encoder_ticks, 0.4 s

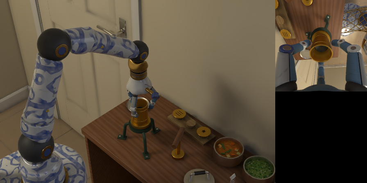R joints -1 17 -13 107 4 56 -152, 473 -74 983, 0 0 -100, -75 66 0, 65, tips 0 -40 146, 35 20 146, -35 20 146. Torso joints 511. Base. Camera -466 -923 2117, 57 52 -64, 65 -76 -3
2037,2239,1900,3268,2098,2690,314,65,0,-40,146,35,20,146,-35,20,146,511,0,0,2048

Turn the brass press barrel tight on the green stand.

2039,2238,1903,3267,2097,2692,295,65,0,-40,146,35,20,146,-35,20,146,511,0,0,2048
